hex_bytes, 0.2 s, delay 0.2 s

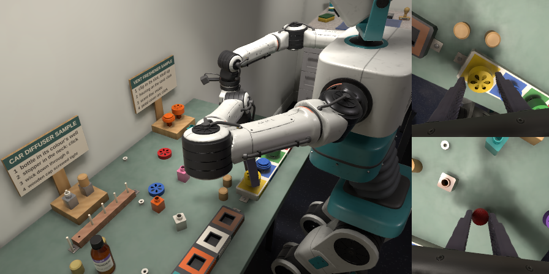R 55 675 1005, -1 100 1, 24 0 97, 33. L 108 678 750, 19 98 3, -16 0 99, 61. Base. Camera 1538, -3 58 82, 100 5 0

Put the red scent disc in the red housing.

63B8057D0800800800C9288A89974380A81A819863800800800
